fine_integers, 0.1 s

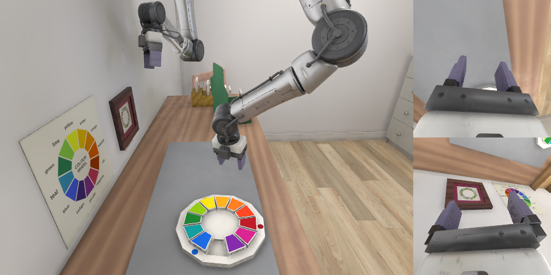R 260 -88 368, 22 19 -96, 15 96 22, 94. L 166 257 83, -24 -12 -96, -44 90 0, 58. Base. Camera 603 768 514, -49 -74 -45, -82 57 -4
25952,-8839,36793,2582,29051,3046,9400,16617,25669,8295,6457,-28054,873,5847,0,0,0

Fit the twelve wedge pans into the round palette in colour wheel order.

25954,-8846,36791,2582,29046,3047,9400,13139,21493,8285,8000,-27129,1370,5847,4,-3,-2
